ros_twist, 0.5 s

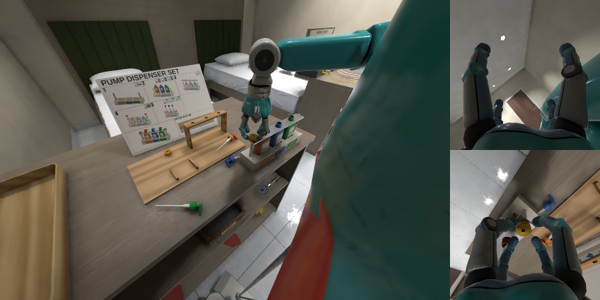R 305 -438 929, -1 -1 -100, 95 -30 0, 37, tips 0 -25 123, 26 0 123, 0 25 123, -26 0 123. L 228 105 1492, -71 -41 57, -59 79 -17, 126, tips 0 73 123, 73 0 123, 0 -73 123, -73 0 123. Base. Head -52 41. Camera 128 -66 1210, 47 -59 -66, -78 -62 0

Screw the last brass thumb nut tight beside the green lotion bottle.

right_twist: {linear: {x: 0.185, y: 0.107, z: 0.055}, angular: {x: 0.00, y: 0.00, z: 0.70}}
right_gripper: {position: 0.043}
right_thumb: {thumb_x: 0.000, thumb_y: -0.003, thumb_z: 0.000}
right_index: {index_x: 0.000, index_y: 0.000, index_z: 0.000}
right_middle: {middle_x: 0.000, middle_y: 0.003, middle_z: 0.000}
right_ring: {ring_x: -0.003, ring_y: 0.000, ring_z: -0.001}
left_twist: {linear: {x: 0.000, y: 0.000, z: 0.000}, angular: {x: 0.00, y: 0.00, z: 0.00}}
left_gripper: {position: 0.126}
left_thumb: {thumb_x: 0.000, thumb_y: 0.000, thumb_z: 0.000}
left_index: {index_x: 0.000, index_y: 0.000, index_z: 0.000}
left_middle: {middle_x: 0.000, middle_y: 0.000, middle_z: 0.000}
left_ring: {ring_x: 0.000, ring_y: 0.000, ring_z: 0.000}
cmd_vel: {linear: {x: 0.000, y: 0.000}, angular: {z: 0.000}}
head: {pan: 0.00, tilt: 0.00}
